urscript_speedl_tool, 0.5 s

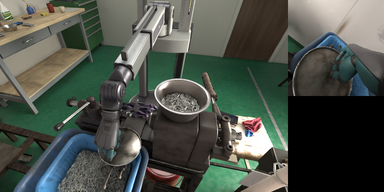R -114 525 290, 3 100 -1, -22 0 -98, 0, tips 18 34 104, 19 62 104, 6 36 87, -8 31 78, -19 32 71. Camera 641, -1 66 75, 100 1 0

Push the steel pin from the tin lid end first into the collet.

speedl(in_tool([0.000, 0.001, 0.012, 0.00, 0.00, 0.00]), a=5)
rq_move(254)
set_thumb([0.000, 0.000, 0.000])
set_index([0.000, 0.000, 0.000])
set_middle([0.000, 0.000, 0.000])
set_ring([0.000, 0.000, 0.000])
set_little([0.000, 0.000, 0.000])
